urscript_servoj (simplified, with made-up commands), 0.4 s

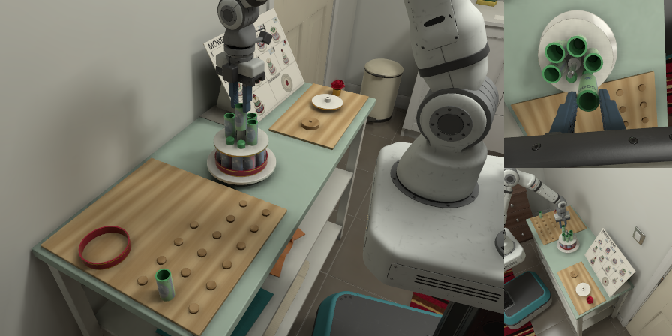R joints 14 22 116 1 41 95, 533 -113 972, -1 0 -100, -94 34 1, 27. Torso joints 530. Base. Camera 238 690 1447, 25 -75 -62, -95 -32 0
servoj([0.2486, 0.3855, 2.0301, 0.0096, 0.7081, 1.6663])
rq_move(192)
set_torso([0.530])
set_base([0.000, 0.000, 0.0000])

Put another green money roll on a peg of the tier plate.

servoj([0.2477, 0.4741, 2.0543, 0.0107, 0.5936, 1.6657])
rq_move(197)
set_base([0.000, 0.000, 0.0002])
